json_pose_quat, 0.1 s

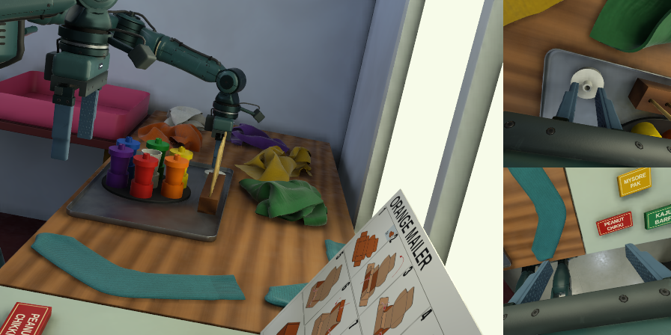R 378 -381 1033, 0 0 -100, 0 -100 0, 110. L 547 382 826, 0 -1 -100, 1 -100 1, 26. Base. Camera 610 -1282 1292, 2 96 -27, 98 3 18
{"right": {"position": [0.378, -0.381, 1.033], "rotation": [0.000, -1.000, 0.000, 0.000], "gripper": 0.110}, "left": {"position": [0.547, 0.382, 0.826], "rotation": [0.003, 1.000, 0.007, -0.001], "gripper": 0.026}, "base": [0.000, 0.000, 0.000]}

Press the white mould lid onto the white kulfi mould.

{"left": {"position": [0.548, 0.382, 0.814]}}
